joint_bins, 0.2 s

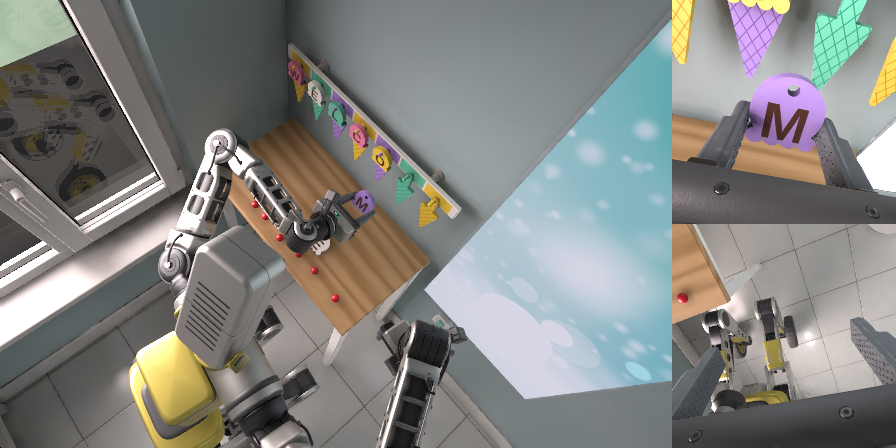R joints -11 141 46 94 145 -105 39, 330 -233 287, 0 0 -100, 0 -100 0, 110. L joints 119 38 -95 125 48 -92 93, 496 126 210, 92 12 -37, 12 -99 -1, 57. Torso joints 158. Base. Camera 98 -226 1178, 29 32 -90, 84 -54 8

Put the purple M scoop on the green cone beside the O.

128 128 128 128 128 128 128 255 131 110 116 112 86 130 138 109 128 128 128 128
